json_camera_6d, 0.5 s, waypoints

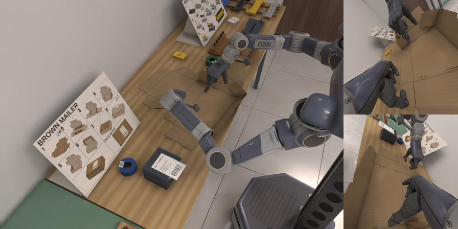R 214 -136 1432, 2 67 74, -87 37 -31, 72, tips 15 -12 123, 15 106 124, 6 43 74, -10 40 66, -22 39 59. L 33 -34 1386, -6 51 86, -30 81 -51, 27, tips 16 -18 106, 16 -76 108, 6 -44 74, -10 -40 66, -21 -39 59. Base. Camera 1063, -2 -67 -74
{"right": {"position": [0.214, -0.136, 1.432], "rotation": [0.484, 0.642, -0.595, -0.875, 0.371, -0.311], "gripper": 0.072, "thumb": [0.015, -0.012, 0.123], "index": [0.015, 0.106, 0.124], "middle": [0.006, 0.043, 0.074], "ring": [-0.010, 0.040, 0.066], "little": [-0.022, 0.039, 0.059]}, "left": {"position": [0.033, -0.034, 1.386], "rotation": [0.953, 0.285, -0.106, -0.298, 0.809, -0.506], "gripper": 0.027, "thumb": [0.016, -0.018, 0.106], "index": [0.016, -0.076, 0.108], "middle": [0.006, -0.044, 0.074], "ring": [-0.010, -0.040, 0.066], "little": [-0.021, -0.039, 0.059]}, "base": [0.000, 0.000, 0.000]}

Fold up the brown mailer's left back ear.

{"right": {"position": [0.194, -0.069, 1.476], "rotation": [0.480, 0.646, -0.593, -0.877, 0.366, -0.312], "gripper": 0.071, "thumb": [0.015, -0.012, 0.123], "index": [0.015, 0.106, 0.123], "middle": [0.006, 0.043, 0.074], "ring": [-0.010, 0.040, 0.066], "little": [-0.021, 0.039, 0.060]}, "left": {"position": [-0.019, 0.004, 1.403], "rotation": [0.920, 0.381, -0.088, -0.380, 0.817, -0.434], "gripper": 0.027, "thumb": [0.016, -0.017, 0.106], "index": [0.016, -0.076, 0.108], "middle": [0.006, -0.043, 0.073], "ring": [-0.010, -0.040, 0.065], "little": [-0.021, -0.039, 0.060]}, "base": [0.000, 0.000, 0.000]}
